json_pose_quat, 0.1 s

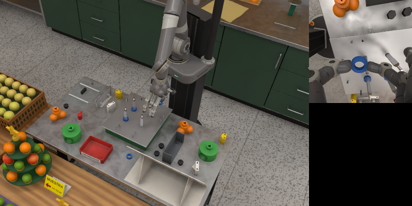R 382 154 209, 0 2 -100, 100 9 1, 29, tips 0 -29 158, 30 100 174, 0 23 160, -30 101 173. Base. Camera 1387 1015 1572, -52 -46 -72, -70 72 4
{"arm": {"position": [0.382, 0.154, 0.209], "rotation": [0.005, -0.674, -0.739, -0.009], "gripper": 0.029, "thumb": [0.000, -0.029, 0.158], "index": [0.030, 0.100, 0.174], "middle": [0.000, 0.023, 0.160], "ring": [-0.030, 0.101, 0.173]}, "base": [0.000, 0.000, 0.000]}

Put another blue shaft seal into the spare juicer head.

{"arm": {"position": [0.405, 0.116, 0.212], "rotation": [0.002, -0.648, -0.762, -0.006], "gripper": 0.014, "thumb": [0.000, -0.027, 0.157], "index": [0.030, 0.101, 0.174], "middle": [0.000, 0.019, 0.158]}}
